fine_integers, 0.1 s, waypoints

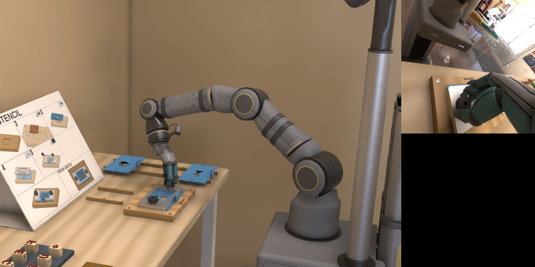R 487 -66 895, 0 -1 -100, -62 79 0, 19, tips 13 22 104, 21 54 106, 4 54 105. Base. Camera -50 1587 1549, 25 -93 -28, -96 -27 4
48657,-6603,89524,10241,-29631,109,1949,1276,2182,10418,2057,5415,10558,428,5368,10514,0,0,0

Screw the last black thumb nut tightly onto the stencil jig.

48635,-6618,89555,1653,-31289,80,460,1564,4473,9621,1835,4094,10123,426,4277,10047,-37,44,-3
